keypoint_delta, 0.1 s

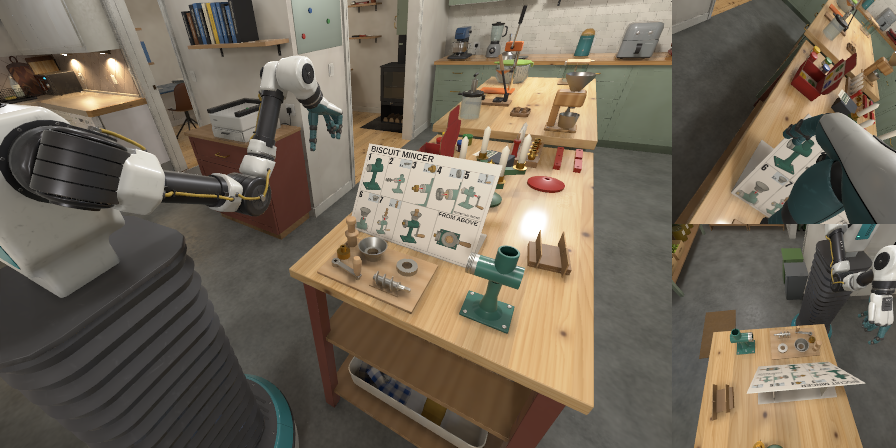R -57 301 885, 0 100 -2, 55 1 84, 96, tips 15 -12 123, 23 106 124, 6 106 125, -10 40 66, -22 39 60. Base. Camera 1492, -4 56 83, 100 8 0

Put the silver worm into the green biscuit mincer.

R538546469497499499509501491t500500500i500500500m500500500r500500500l500500500 B500500500
